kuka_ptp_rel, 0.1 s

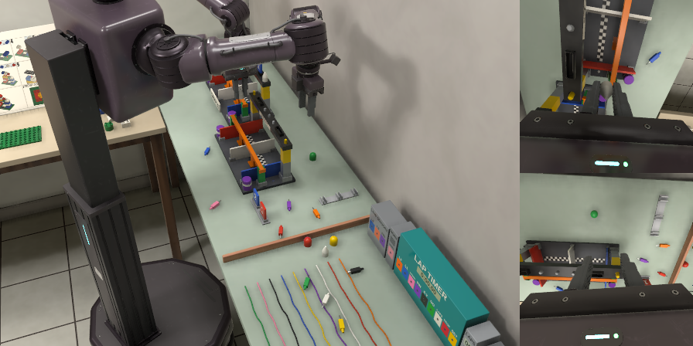R joints 101 42 -113 93 -74 7 -24, 512 -223 1021, 0 0 -100, -25 -97 0, 42. L joints 98 14 -119 92 -63 7 59, 469 42 969, 0 0 -100, -95 32 0, 18. Torso joints 846. Base. Camera -514 -1220 1963, 49 59 -64, 75 -66 -3

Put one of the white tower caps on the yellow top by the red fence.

R: PTP_REL {A1 0.07, A2 0.03, A3 0.03, A4 0.06, A5 -0.06, A6 0.03, A7 0.03}
L: PTP_REL {A1 1.42, A2 -0.66, A3 -0.96, A4 -2.42, A5 0.37, A6 2.49, A7 -2.51}
L: GRIP(8.2)
